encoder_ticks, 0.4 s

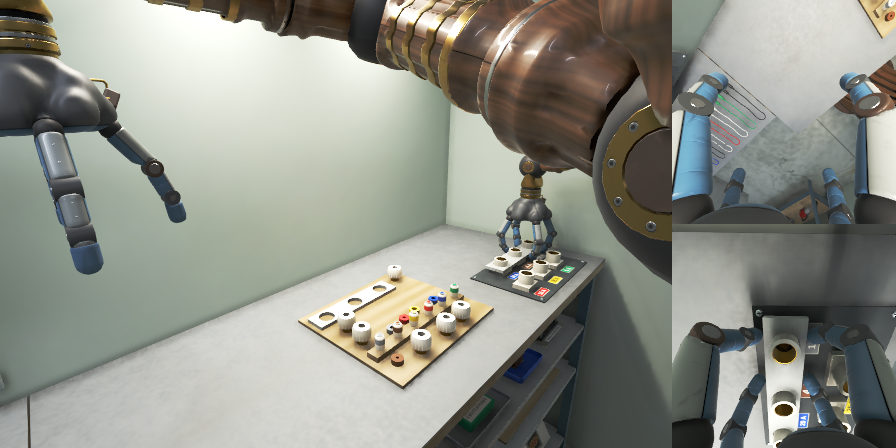R joints 87 85 -105 86 86 -75 -136, 542 -730 31, -1 0 -100, -72 70 0, 89, tips 0 -55 178, 55 1 179, 2 54 178, -54 -1 178. L joints -31 108 78 108 -111 -95 10, 578 453 391, 0 0 -100, 0 -100 0, 195, tips 0 110 179, 110 0 179, 0 -110 179, -110 0 179. Torso joints 317. Base. Camera 95 468 501, 74 -61 -30, -65 -76 -5
3040,3019,855,3024,3029,1195,500,89,0,-55,178,55,1,179,2,54,178,-54,-1,178,1696,3281,2937,3276,784,965,2163,195,0,110,179,110,0,179,0,-110,179,-110,0,179,317,0,0,2048

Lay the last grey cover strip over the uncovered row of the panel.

3041,3022,858,3026,3031,1192,500,93,0,-56,178,56,0,179,0,56,178,-56,0,178,1697,3281,2937,3276,784,965,2162,195,0,110,179,110,0,179,0,-110,179,-110,0,179,317,0,0,2048
